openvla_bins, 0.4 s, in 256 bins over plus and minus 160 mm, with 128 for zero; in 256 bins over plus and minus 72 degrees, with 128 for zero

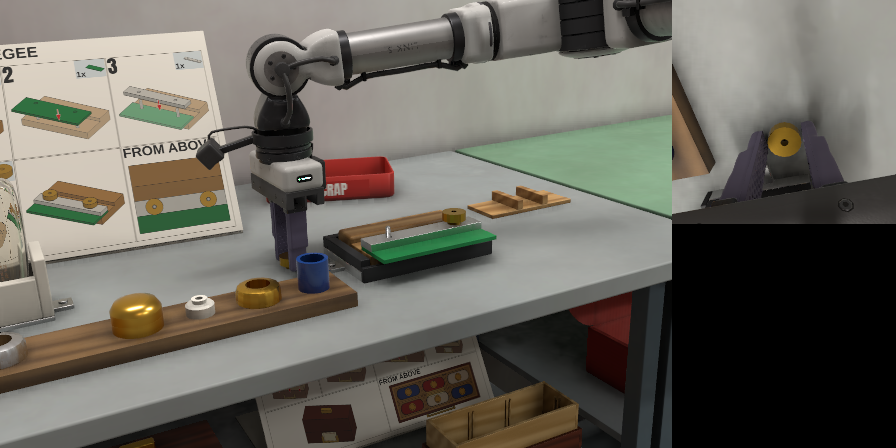R -54 37 906, 5 95 31, -44 -26 86, 32. Base. Camera 1128, -5 -95 -31

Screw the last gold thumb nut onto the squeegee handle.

128 125 127 128 125 127 38 128 128 128
